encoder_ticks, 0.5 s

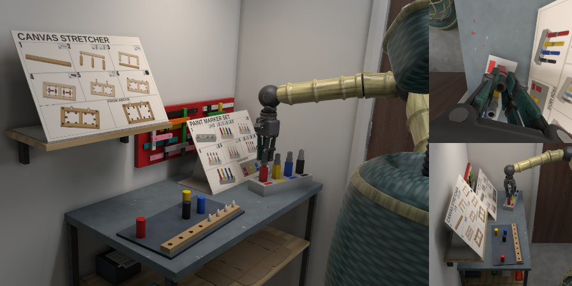R joints 138 48 37 92 -60 -78 -58, 775 -417 948, 0 -1 -100, 99 -11 0, 16. Torso joints 467. Base. Camera -167 715 1368, 71 -65 -25, -66 -75 5
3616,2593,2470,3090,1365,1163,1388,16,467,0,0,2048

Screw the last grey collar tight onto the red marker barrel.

3668,2538,2363,3091,1438,1223,2036,0,467,0,0,2048
